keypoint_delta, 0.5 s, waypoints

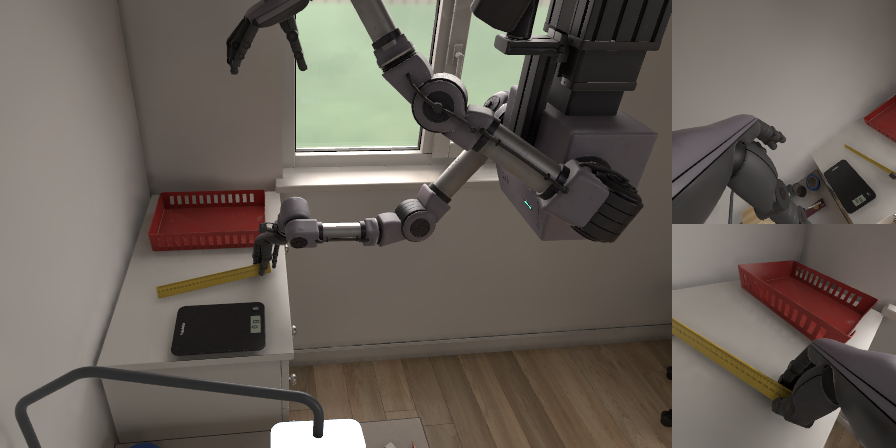R -178 918 1193, -18 92 -34, -51 21 84, 1, tips 15 37 124, 21 54 125, 5 52 124, -11 49 121, -29 50 109. L -107 266 939, 0 100 0, 99 0 12, 96, tips 15 12 123, 26 -105 124, 5 -106 125, -16 -106 122, -40 -102 103. Base. Camera 1325, 2 54 84, 100 -4 0

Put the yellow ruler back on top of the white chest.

R501482505511495480488505519t500489499i501514500m500515501r499518501l496517500 L500500500 B500500500
